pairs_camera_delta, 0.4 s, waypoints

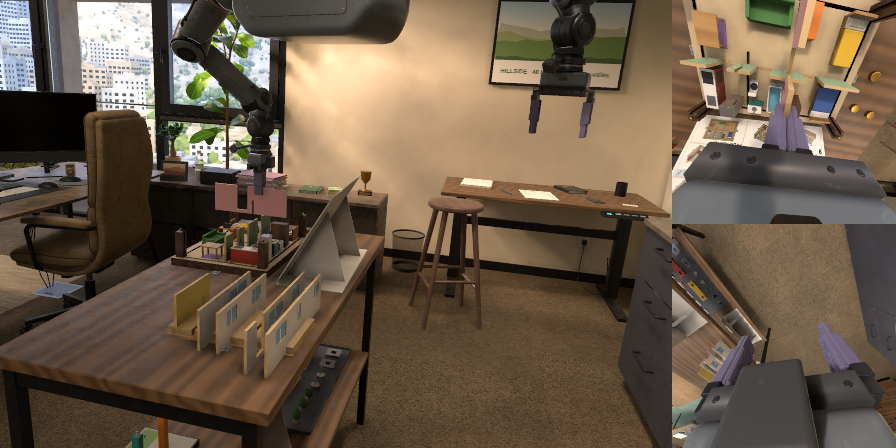R 489 -208 1155, -5 97 25, 83 18 -53, 94. L -248 -108 1699, -5 97 25, 28 -22 93, 5. Base. Camera 544, 5 -97 -25

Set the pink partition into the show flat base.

R: position x=+0 y=+0 z=+0 | L: position x=-2 y=+58 z=+23 rotation rx=+0.6 ry=-1.2 rz=-0.1 grip=-5 | base forward=+0 left=+0 turn_left=+0.0
